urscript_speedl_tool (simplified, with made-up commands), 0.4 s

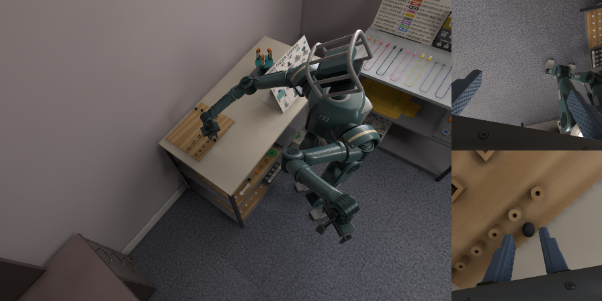R -311 1499 989, 0 100 2, 94 -1 35, 32. L 232 1090 291, 0 100 0, -35 0 94, 110. Base. Camera 1548, -13 85 50, 99 15 0

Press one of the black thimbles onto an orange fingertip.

right: speedl(in_tool([0.002, 0.005, 0.050, 0.03, -0.07, 0.00]), a=5)
right: rq_move(181)
left: speedl(in_tool([0.000, 0.000, 0.000, 0.00, 0.00, 0.00]), a=5)
left: rq_move(0)
set_base([0.000, 0.000, 0.000])
